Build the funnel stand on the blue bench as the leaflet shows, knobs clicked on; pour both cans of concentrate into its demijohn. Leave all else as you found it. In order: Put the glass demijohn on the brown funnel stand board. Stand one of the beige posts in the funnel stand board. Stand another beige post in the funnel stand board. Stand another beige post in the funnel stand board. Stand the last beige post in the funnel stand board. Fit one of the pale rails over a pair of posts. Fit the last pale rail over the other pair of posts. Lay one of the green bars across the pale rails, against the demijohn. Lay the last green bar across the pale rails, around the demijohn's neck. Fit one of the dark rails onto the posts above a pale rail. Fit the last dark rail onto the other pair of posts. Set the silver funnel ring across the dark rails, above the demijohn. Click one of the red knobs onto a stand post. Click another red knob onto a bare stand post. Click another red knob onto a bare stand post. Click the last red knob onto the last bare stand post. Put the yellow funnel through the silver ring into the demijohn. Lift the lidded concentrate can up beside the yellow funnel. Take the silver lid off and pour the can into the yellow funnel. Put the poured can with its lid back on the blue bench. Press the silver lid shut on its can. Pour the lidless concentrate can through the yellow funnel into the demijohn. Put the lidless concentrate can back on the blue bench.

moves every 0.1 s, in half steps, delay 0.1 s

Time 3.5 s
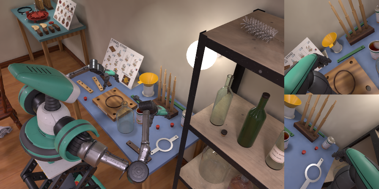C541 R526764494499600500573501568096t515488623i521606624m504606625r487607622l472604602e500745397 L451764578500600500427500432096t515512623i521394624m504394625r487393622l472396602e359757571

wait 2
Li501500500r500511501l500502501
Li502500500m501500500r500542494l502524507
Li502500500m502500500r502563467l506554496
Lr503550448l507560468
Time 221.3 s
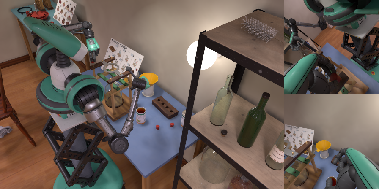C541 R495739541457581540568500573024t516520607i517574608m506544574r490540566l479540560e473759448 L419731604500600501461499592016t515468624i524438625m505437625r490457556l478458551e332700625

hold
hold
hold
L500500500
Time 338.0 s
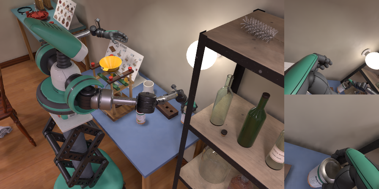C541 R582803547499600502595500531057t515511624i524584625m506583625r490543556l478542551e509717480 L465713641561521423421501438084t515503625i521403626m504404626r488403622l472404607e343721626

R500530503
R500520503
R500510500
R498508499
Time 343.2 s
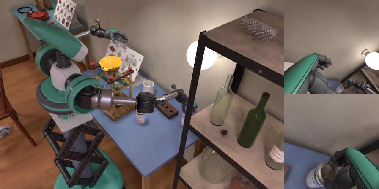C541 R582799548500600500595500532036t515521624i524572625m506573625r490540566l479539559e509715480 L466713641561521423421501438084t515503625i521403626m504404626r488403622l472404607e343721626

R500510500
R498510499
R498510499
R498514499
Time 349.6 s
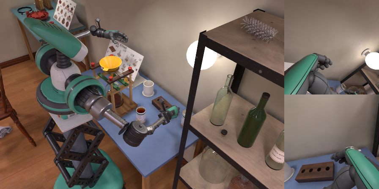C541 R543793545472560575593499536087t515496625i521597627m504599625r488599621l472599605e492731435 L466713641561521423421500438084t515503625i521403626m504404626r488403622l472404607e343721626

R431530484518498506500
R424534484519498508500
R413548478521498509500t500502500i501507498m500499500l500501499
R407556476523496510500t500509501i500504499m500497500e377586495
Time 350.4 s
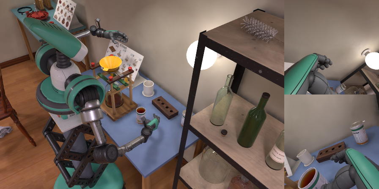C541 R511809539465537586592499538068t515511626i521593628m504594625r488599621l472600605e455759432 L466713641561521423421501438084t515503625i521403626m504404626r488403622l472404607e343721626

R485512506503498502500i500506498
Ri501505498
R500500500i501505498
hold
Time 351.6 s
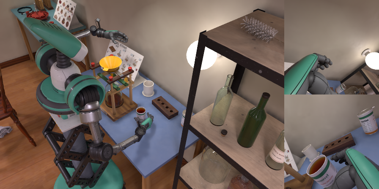C541 R503816551463534586592500539085t515496624i521595627m504598625r488599621l472597606e452765441 L466713641561521423421500438084t515503625i521403626m504404626r488403622l472404607e343721626

R489510527t500512500i500497498m500488500r500487500l500490503
R493506515t500512500i500495498m500488500r500487500l500491502
Rt500512500i500492499m500488500r500487500l500489501
R500500500t500511500i500489500r500488500l500488500
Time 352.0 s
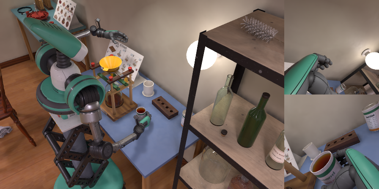C541 R501817555463534586592500539064t515509624i521591625m504585625r488584621l472585609e452767443 L466713641561521423421500438084t515503625i521403626m504404626r488403622l472404607e343721626

Rt500498500i500487500m500502500r500501500l500490500
Rt500499500i500488500l500497500
Rt500501500i501500500m500499500r499500500l500503500
Rt500514499i500496499m500494499r500499500
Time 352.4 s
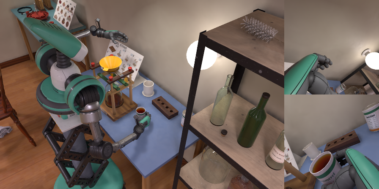C541 R501817555463534586592500539061t515506624i521580626m504585626r488584622l472576610e452767444 L466713641561521423421501438084t515503625i521403626m504404626r488403622l472404607e343721626

Rt501525498i500490499m500491499r500497500l500502500
Rt501531495i499486498m500491498r500496500
Rt502531494i499485498m500489498
Ri500484498
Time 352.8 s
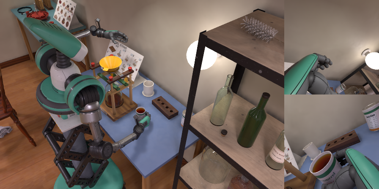C541 R501817555463534586592500539056t515510624i521581625m504582625r487583622l472578610e451767443 L466713641561521423421501438084t515503625i521403626m504404626r488403622l472404607e343721626

Rt501531494i500484498
Ri500483498m500488498
hold
hold
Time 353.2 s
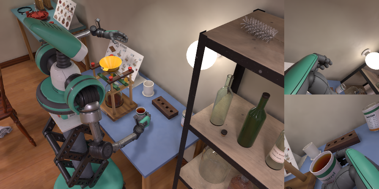C541 R501817555463534586592500539056t516510624i521580625m504582625r487582622l472578610e451767443 L466713641561521423421501438084t515503625i521403626m504404626r488403622l472404607e343721626

hold
hold
hold
hold
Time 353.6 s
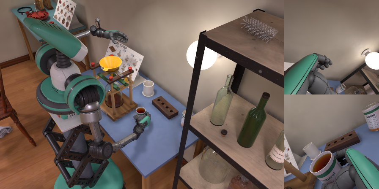C541 R501817555463534586592500539056t516510624i521580625m504582625r487582622l472578610e451767443 L466713641561521423421501438084t515503625i521403626m504404626r488403622l472404607e343721626

hold
hold
R500482500496500499500
R500462500491500498500
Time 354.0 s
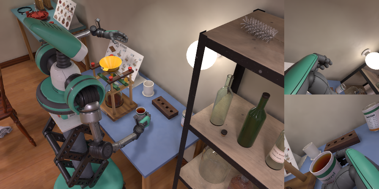C541 R501817555463534586592500539056t516510624i521580625m504582625r487582622l472578610e452766442 L466713641561521423421501438084t515503625i521403626m504404626r488403622l472404607e343721626

R499438502492494497500
R494420501494486498500
R487402500497478498500e605416453
R483392499498474499500e602404460
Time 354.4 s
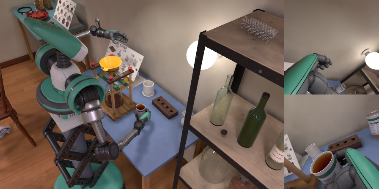C541 R500802555457540581589500547056t514510624i521580625m504582626r487583622l472578610e469753433 L466713641561521423421501438084t515503625i521403626m504404626r488403622l472404607e343721626

R478388498500472500500e589402471
R477382500500472500500e574402479
R473384499500474500500e561406484
R472382501500476500500e550410488
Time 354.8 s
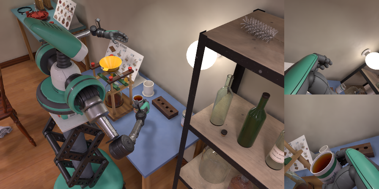C541 R495779555443540572579500562056t514510624i521580625m504582626r487583622l472578610e485734428 L466713641561521423421501438084t515503625i521403626m504404626r488403622l472404607e343721626

R469386501500478500500e539416490
R468384503500480500500e529422492
R465386506500482500500e519436495
R461388508502482501500e514448498
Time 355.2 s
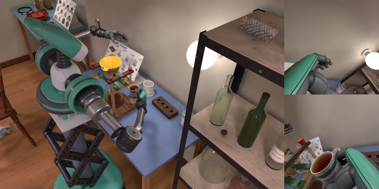C541 R488757555434540563569500572056t514510624i521580625m504582626r487583622l472578610e491718426 L466713641561521423421500438084t515503625i521403626m504404626r488403622l472404607e343721626

R459390511502484501500
R456388514500486500500
R452392519500488500500
R449396523500490500500
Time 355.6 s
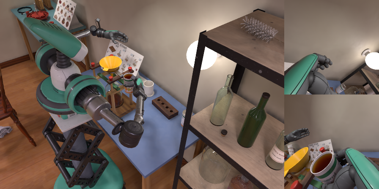C541 R480738557429540557562500578056t514510624i521580625m504582626r487583622l472578610e493711426 L466713641561521423421500438084t515503625i521403626m504404626r488403622l472404607e343721626

R444402533502492501500
R442406541502494501500
R438418553
R437430565499498502500
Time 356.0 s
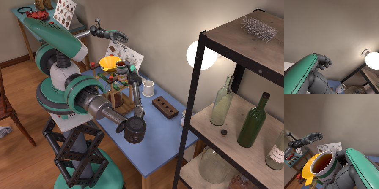C541 R467717565425540553558499582056t514510624i521580625m504582626r487583622l472578610e500713436 L466713641561521423421500438084t515503625i521403626m504404626r488403622l472404607e343721626

R438448576
R445464587
R455484590
R467498588502504501500e512520611
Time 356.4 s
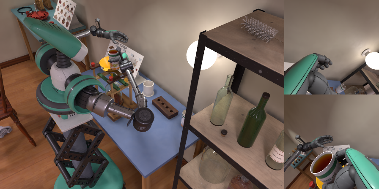C541 R456709582425540552557500582056t514510624i521580625m504582626r487583622l472578610e508719462 L466713641561521423421500438084t515503625i521403626m504404626r488403622l472404607e343721626

R486508576
R505508562500504500500
R518508545500504500500
R521504532500504500500
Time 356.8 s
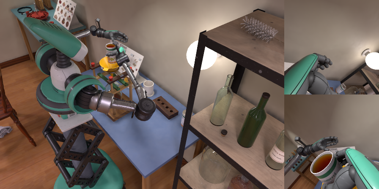C541 R454710595426540554559500581056t514510624i521580625m504582626r487583622l472578610e508721476 L466714641561521423421500438084t515503625i521403626m504404626r488403622l472404607e343721626

R516502515
hold
hold
hold
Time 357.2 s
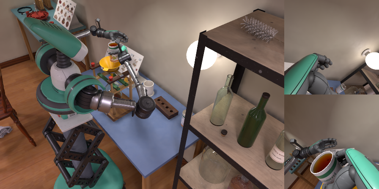C541 R457711598426540555560500580056t514510624i521580625m504582626r487583622l472578610e508722477 L466714641561521423421500438084t515503625i521403626m504404626r488403622l472404607e343721626

R500498500
hold
hold
hold
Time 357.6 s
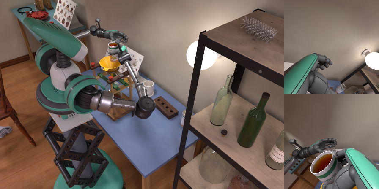C541 R457711598426540555560500580056t514510624i521580625m504582626r487583622l472578610e508722477 L466713641561521423421500438084t515503625i521403626m504404626r488403622l472404607e343721626

hold
hold
hold
R507486495503500500500
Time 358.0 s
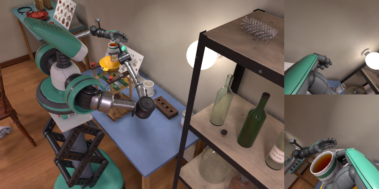C541 R457711598426540555560500580056t514510624i521580625m504582626r487583622l472578610e508722477 L466713641561521423421500438084t515503625i521403626m504404626r488403622l472404607e343721626

R512478494507500498500
R513478493506500489500
R511486496503500480500
R508490499501500476500
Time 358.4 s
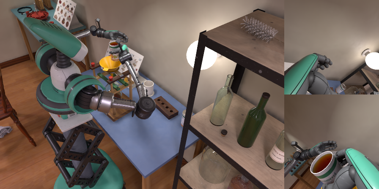C541 R459708597428541556560495580056t514510624i521580625m504582626r487583622l472578610e508720476 L466713641561521423421500438084t515503625i521403626m504404626r488403622l472404607e343721626

R507492501501500473500
R507492501501500476500
R506492499502500478500
R506492499500500480500
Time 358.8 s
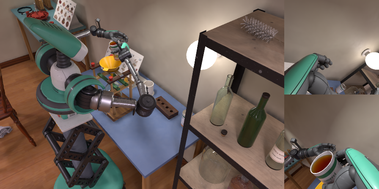C541 R461708598437553557558484580056t514510624i521580625m504582626r487583622l472578610e509717477 L466713641561521423421500438084t515503625i521403626m504404626r488403622l472404607e343721626

R504492498500500480500
R507494498501500483500
R507496498501500483500
R508498499501500483500
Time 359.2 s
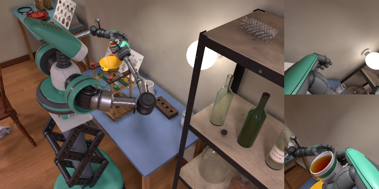C541 R463707598444560557555476580056t514510624i521580625m504582626r487583622l472578610e509714477 L466713641561521423421500438084t515503625i521403626m504404626r488403622l472404607e343721626

R508498499502500481500e503484500
R508500499501500483500
R508500499501500483500
R508498499501500483500
